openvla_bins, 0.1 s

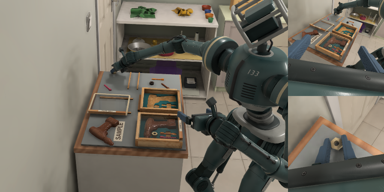R -185 -159 2215, -53 29 80, 73 -32 60, 26. L 186 63 1300, -37 -25 90, 93 -6 36, 110. Base. Camera 1032, 3 -86 -51

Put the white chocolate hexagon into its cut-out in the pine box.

128 128 128 128 128 128 53 128 128 128 128 128 128 255 128 128 128
